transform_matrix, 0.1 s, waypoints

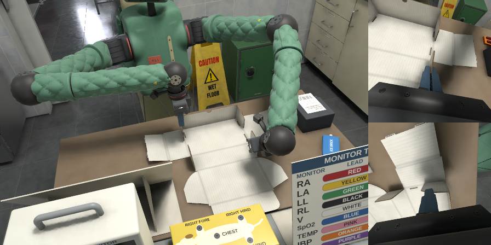R 661 -78 83, 9 -1 -100, -99 14 -9, 0. L 845 142 51, -68 9 -72, 12 99 0, 2. Base. Camera 1475 -290 832, -72 20 -67, 34 94 -8
right matrix: -0.138 -0.987 0.087 0.661 -0.990 0.138 -0.009 -0.078 -0.003 -0.087 -0.996 0.083; gripper: 0.000
left matrix: -0.718 0.125 -0.685 0.845 0.090 0.992 0.086 0.142 0.690 0.000 -0.724 0.051; gripper: 0.002
base: 0.000 0.000 0.000

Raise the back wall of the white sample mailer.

right matrix: -0.135 -0.988 0.074 0.659 -0.991 0.134 -0.010 -0.078 0.000 -0.074 -0.997 0.079
left matrix: -0.930 0.124 -0.347 0.823 0.115 0.992 0.045 0.145 0.350 0.001 -0.937 0.064; gripper: 0.000
